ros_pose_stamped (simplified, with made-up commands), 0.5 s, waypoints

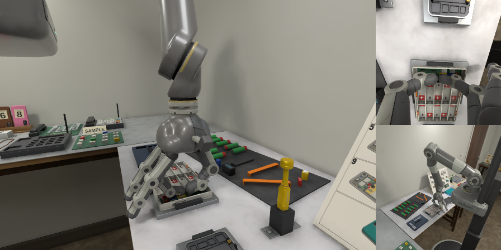R 363 -62 22, -3 -3 -100, -99 13 3, 1, tips 0 -14 158, 30 115 165, 0 11 160, -30 115 165. Camera 184 -407 270, 47 85 -24, 87 -49 -3
pose: {position: {x: 0.3632, y: -0.0622, z: 0.0225}, orientation: {x: 0.658, y: -0.752, z: -0.001, w: 0.021}}
gripper: {position: 0.0011}
thumb: {thumb_x: 0.0000, thumb_y: -0.0138, thumb_z: 0.1578}
index: {index_x: 0.0303, index_y: 0.1151, index_z: 0.1646}
middle: {middle_x: 0.0000, middle_y: 0.0106, middle_z: 0.1600}
ring: {ring_x: -0.0303, ring_y: 0.1151, ring_z: 0.1646}

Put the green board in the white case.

pose: {position: {x: 0.3634, y: -0.0621, z: 0.0298}, orientation: {x: 0.658, y: -0.752, z: 0.001, w: 0.025}}
gripper: {position: 0.0089}
thumb: {thumb_x: 0.0000, thumb_y: -0.0173, thumb_z: 0.1577}
index: {index_x: 0.0303, index_y: 0.1164, index_z: 0.1642}
middle: {middle_x: 0.0000, middle_y: 0.0141, middle_z: 0.1600}
ring: {ring_x: -0.0303, ring_y: 0.1164, ring_z: 0.1642}
